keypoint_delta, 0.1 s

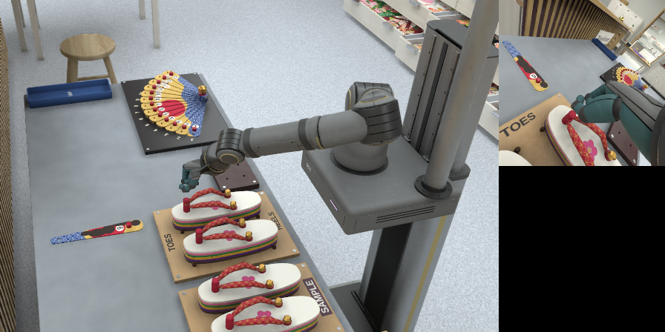R -104 882 1067, -16 98 -13, -56 2 83, 0, tips 29 54 85, 17 35 54, 5 34 54. Base. Camera 984, 3 60 80, 100 -5 0

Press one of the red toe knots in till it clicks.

R503504509503496482496496476t499501500m500500500 B500500500
